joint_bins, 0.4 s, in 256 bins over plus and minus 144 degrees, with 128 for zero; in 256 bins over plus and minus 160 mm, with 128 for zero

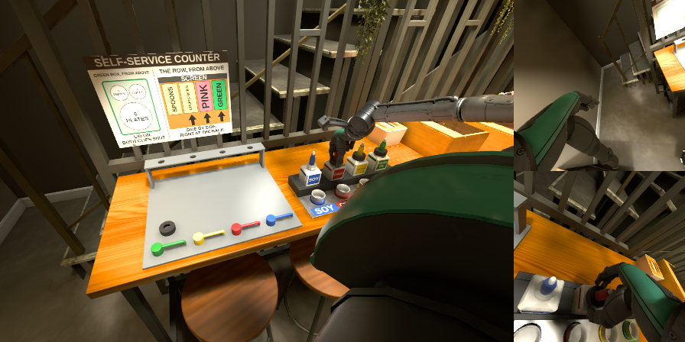R joints 46 110 -71 91 75 -38 48, 321 -704 113, -2 -1 -100, 66 -75 0, 47, tips 15 15 124, 24 77 125, 6 77 125, -10 40 63, -21 38 56. L joints 23 118 24 99 118 -92 19, 324 376 537, 0 0 -100, -100 0 0, 96, tips 15 12 123, 21 -106 124, 4 -106 125, -13 -107 122, -28 -104 102. Torso joints 399. Base. Head -45 36. Camera 66 -62 524, 57 -57 -59, -71 -71 1

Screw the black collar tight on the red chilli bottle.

143 126 117 119 159 127 73 126 128 128 128 128 128 128 128 128 128 128 128 129 128 128 130 128 128 128 128 128 128 128 255 128 128 128 128 128 128 128 128 128 128 128 128 128 128 128 128 128 128 128 128 128
